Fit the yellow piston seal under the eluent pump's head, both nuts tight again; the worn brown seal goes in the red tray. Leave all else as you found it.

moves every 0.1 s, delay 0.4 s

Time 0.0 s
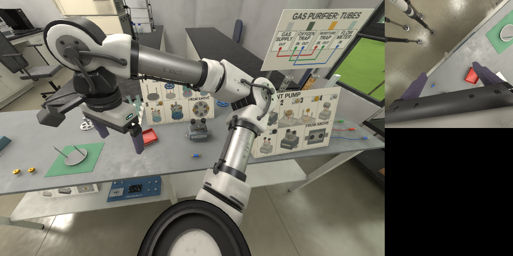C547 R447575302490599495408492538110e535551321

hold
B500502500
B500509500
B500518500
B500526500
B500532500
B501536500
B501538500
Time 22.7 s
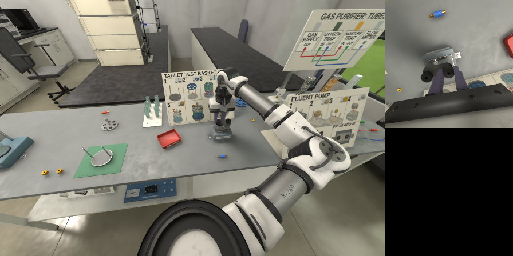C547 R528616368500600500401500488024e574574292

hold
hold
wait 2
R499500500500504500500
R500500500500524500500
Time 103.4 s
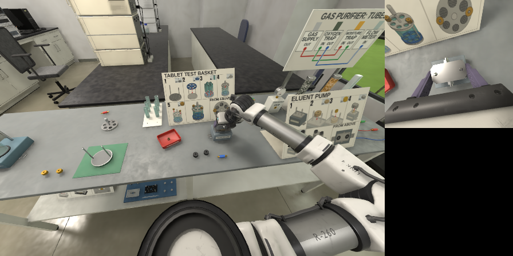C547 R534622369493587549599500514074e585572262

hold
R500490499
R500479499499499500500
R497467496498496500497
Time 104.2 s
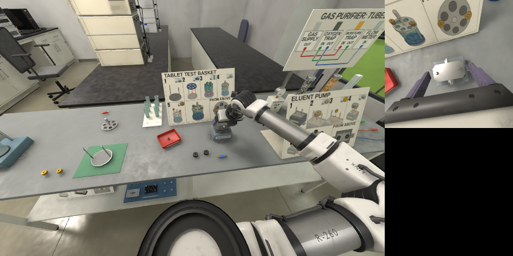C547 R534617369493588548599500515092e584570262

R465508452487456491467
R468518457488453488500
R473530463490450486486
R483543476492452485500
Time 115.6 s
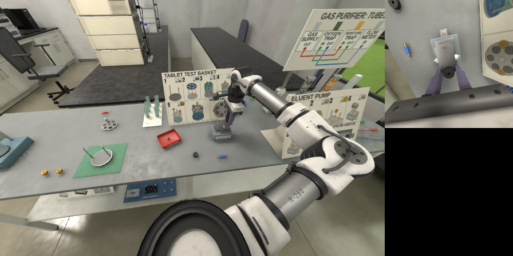C547 R541616370500600500473500596033e576569286

R500500500501445500467
R500500500500465500500
R500500500500486500500
hold
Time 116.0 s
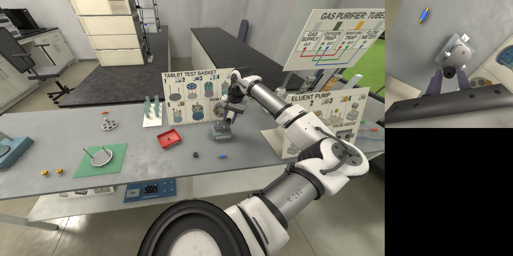C547 R541616370500600500409500542033e576571287

hold
hold
R500500500500504500500
R500500500500524500500
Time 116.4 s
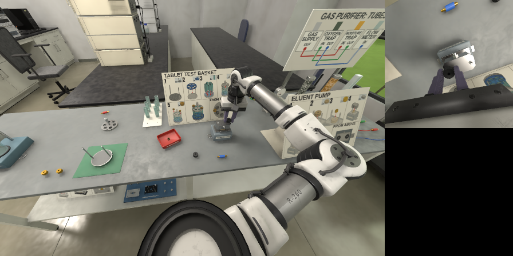C547 R541616370500600500400500500025e576572287

R500500500500546500500e500499500
R500500500499557500500
R500500500499559500500
R500500500500559500500
R500500500500559500500
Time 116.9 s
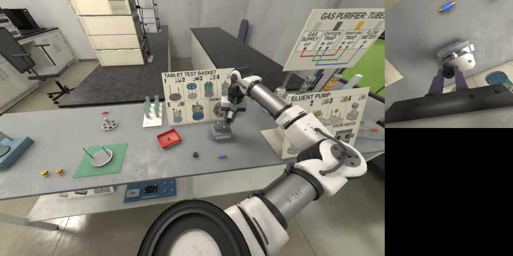C547 R541616370500600500401500514024e576572287

R500500500499559500500
R500500500499560500500
R500500500499560500500
R500500500499559500500
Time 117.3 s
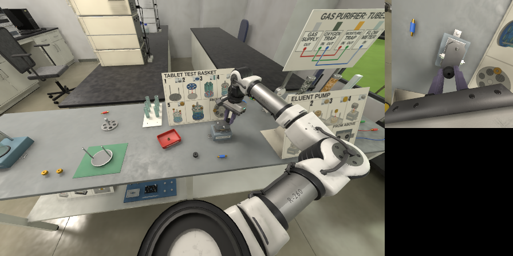C547 R541616370500600500444500583024e576570287

R500500500499559500500
R500500500499559500500e499495500
R500500500499559500500
R500500500499560500500
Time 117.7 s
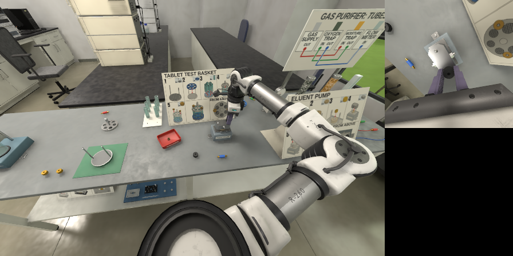C547 R541616370500600500527500596024e576567286

R500500500500560500500
R500500500500559500500
R500500501500559500500
R500500501500559501500
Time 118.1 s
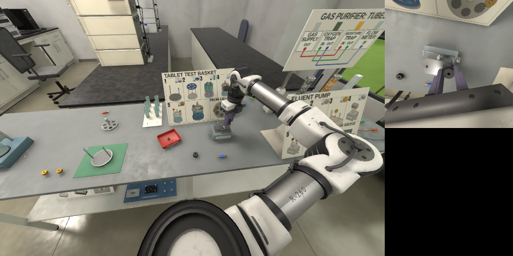C547 R541616370500600500590500543024e575565286

R500500501500559501500
R500500501500559500500
R500500501500560500500
R500500501500560500500
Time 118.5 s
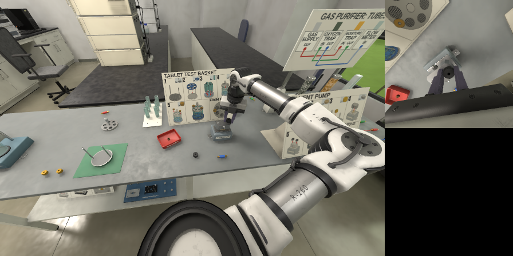C547 R541616370500600500591500459024e575560285

R500499501500559500500
R500499501500555500500e497491499
R500499501500535500500
R500499500500514500500
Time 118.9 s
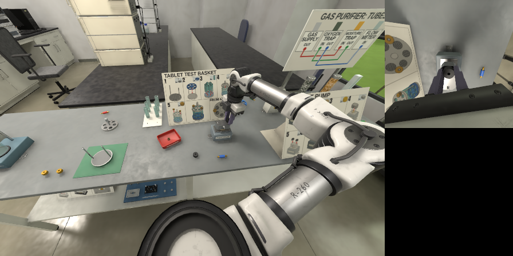C547 R541616370500600500529500404024e573555285

hold
hold
hold
hold
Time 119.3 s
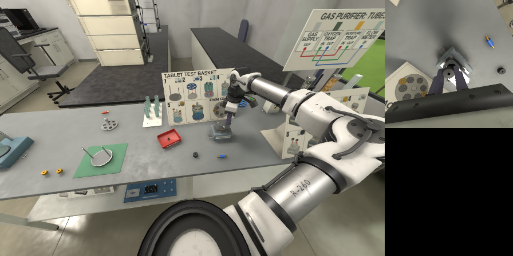C547 R541616370500600500458500409024e572551285

hold
hold
R500498500
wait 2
R500498500500500500510
R500498500500500500509
hold
R500499500
R500501500500487500500
R500501500500464500500
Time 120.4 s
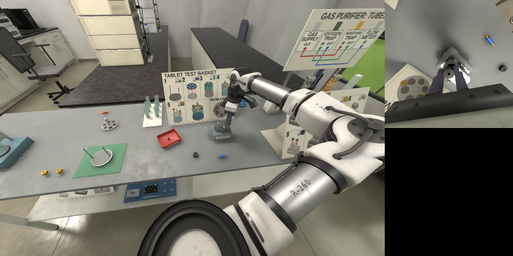C547 R541616369500600500456500410024e572551285

R500500500500447500500
R500500500500442500500
R500500500500441500500
R501501500500441500500
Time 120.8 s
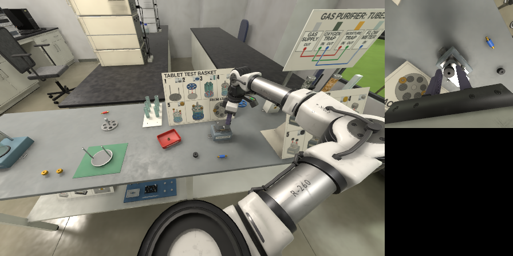C547 R541616370500600500468500405033e572551285

R500500500500441500500
R500500500500441500500
R500500500500441500500
R500501500500441500500
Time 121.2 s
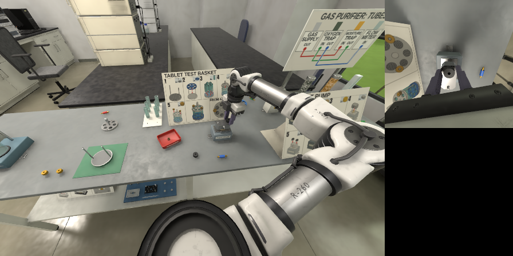C547 R541616370500600500549500413033e574556285

R500500500501440500500
R500500500500440500500
R501500500500441500500
R500500500500441500500
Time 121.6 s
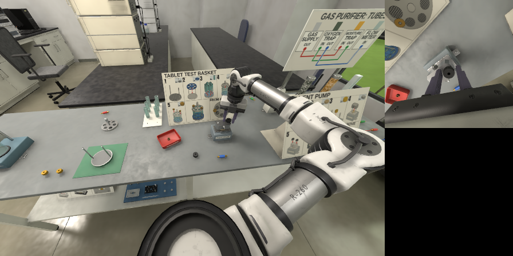C547 R541616370500600500598500480033e575561286

R500500500500441500500
R500500500500441500500e501511502
R500500500500441500500
R500501500500441500500
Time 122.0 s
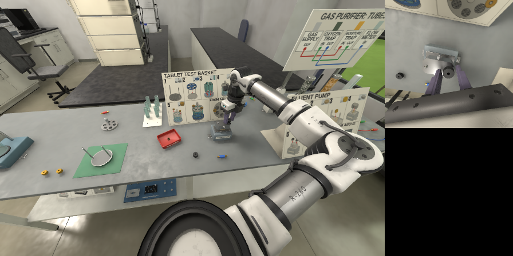C547 R541616370500600500579500562033e575564286

R500500500500441500500
R499500500500441500500
R500500500500440500500
R500500500500440500500
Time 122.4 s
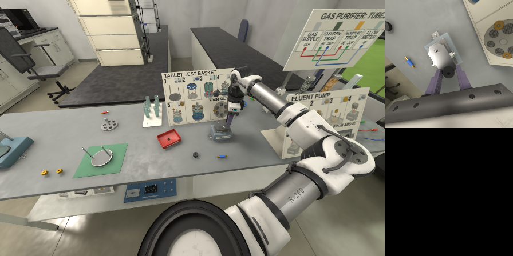C547 R541616370500600500505500600033e576568286

R500500500500441500500
R500500500500441500500
R500500500500454500467
R500500500500477500500
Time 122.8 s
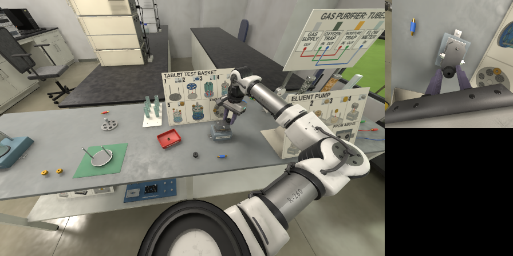C547 R541616370500600500427500568033e576571287

R500500500500493500500
hold
hold
hold
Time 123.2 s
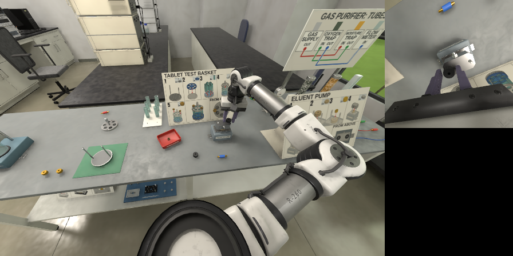C547 R541616370500600500400500503033e576572287

R500500500500513500500
R500500500500536500500
R500500500500553500500
R500500500500559500500e500499500
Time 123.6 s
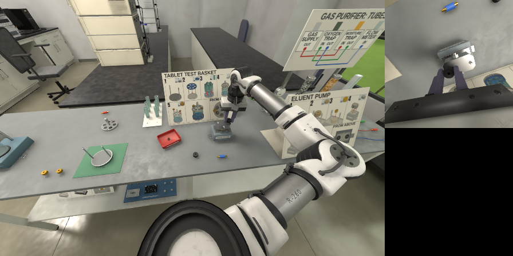C547 R541616370500600500400500500024e576572287

R500500500500559500500
R500500500499559500500
R500500500499559500500
R500500500500559500500
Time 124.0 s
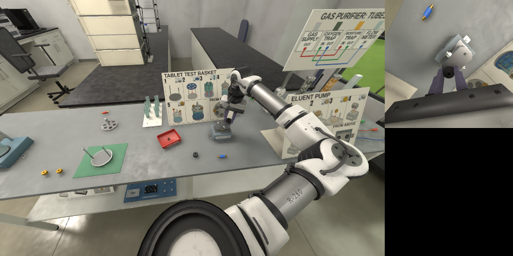C547 R541616370500600500415500553024e576571287

R500500500500559500500
R500500500500560500500
R500500500500560500500
R500500500499559500500
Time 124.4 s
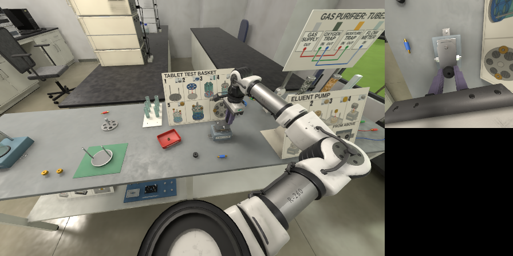C547 R541616370500600500484500599024e576570287

R500500500499559500500
R500500500500559500500
R500500500500559500500
R500500500500560500500
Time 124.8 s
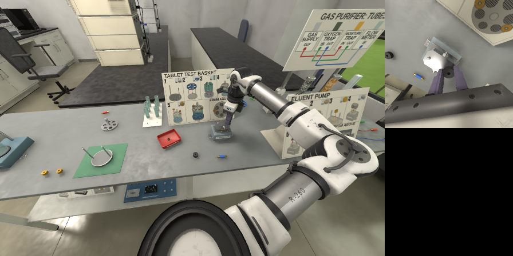C547 R541616370500600500565500576024e576567286

R500500501500560500500
R500500501500559500500
R500500501500559501500
R500500501500559501500
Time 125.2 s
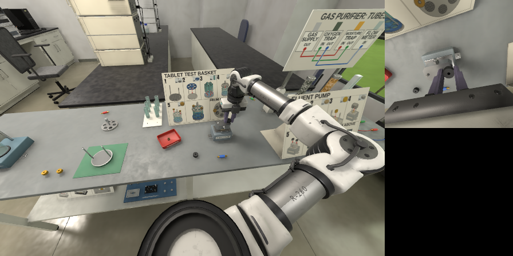C547 R541616370500600500600500501024e575563286

R500500501500559501500
R500500501500559500500e498491498
R500500501500560500500
R500500501500560500500
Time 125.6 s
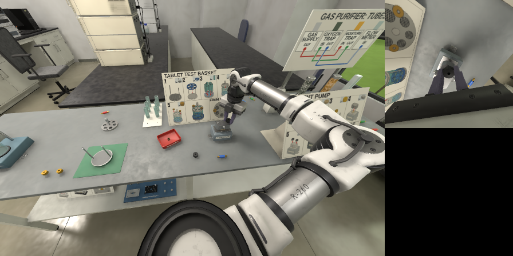C547 R541616370500600500566500425024e574559285

R500500500500546500500
R500500500500523500500
hold
R500499500500501500500
